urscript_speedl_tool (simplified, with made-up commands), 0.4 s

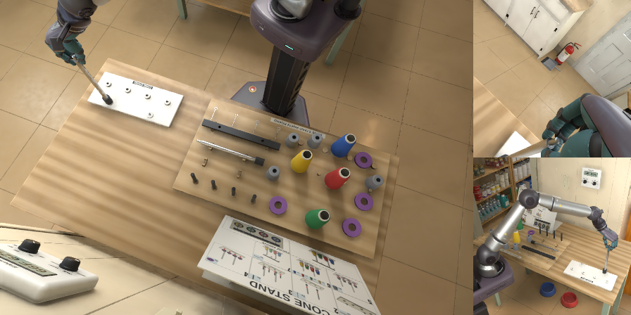R -434 632 514, 1 100 0, -98 1 18, 4, tips 13 36 124, 21 59 125, 4 51 124, -13 51 122, -27 53 109. Base. Camera 871, 2 94 34, 100 -2 0

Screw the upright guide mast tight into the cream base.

speedl(in_tool([0.001, -0.002, -0.001, 0.00, 0.00, 1.56]), a=5)
rq_move(255)
set_thumb([-0.003, -0.008, 0.003])
set_index([0.001, 0.006, 0.003])
set_middle([0.000, -0.003, 0.000])
set_ring([0.000, 0.000, 0.000])
set_little([0.000, -0.002, 0.000])
set_base([0.000, 0.000, 0.000])
